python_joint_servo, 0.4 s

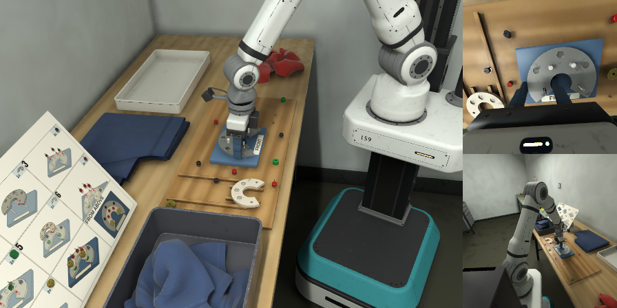R joints 40 27 119 -4 31 35, 412 -306 46, 1 -6 -100, -95 -32 1, 50. Torso joints 445. Base. Camera 1149 189 721, -64 -46 -62, -54 84 -6
arm.servo_j([0.697, 0.474, 2.072, -0.075, 0.548, 0.611])
arm.gripper.move(0.050)
torso.move(0.445)
base.move(0.000, 0.000, 0.000)

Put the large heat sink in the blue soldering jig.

arm.servo_j([0.695, 0.487, 2.076, -0.082, 0.530, 0.619])
arm.gripper.move(0.040)
base.move(0.000, 0.000, -0.001)
